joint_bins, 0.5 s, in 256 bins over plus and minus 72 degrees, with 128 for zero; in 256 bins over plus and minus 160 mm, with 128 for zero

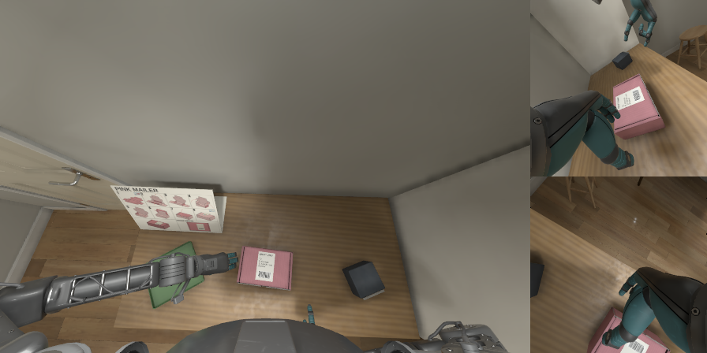R joints -10 48 -103 133 -28 -90 -72, -19 -147 195, 71 -9 -70, -70 9 -71, 50, tips 15 3 124, 15 91 126, 7 44 75, -10 40 66. L joints 25 73 -97 131 25 -22 -4, 146 166 172, 0 0 -100, -13 99 0, 68, tips 15 -6 125, 21 -88 125, 4 -88 125, -13 -89 122. Torso joints 713. Base. Head 0 69. Camera 216 0 951, 36 0 -93, 0 -100 0

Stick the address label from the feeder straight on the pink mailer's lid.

done
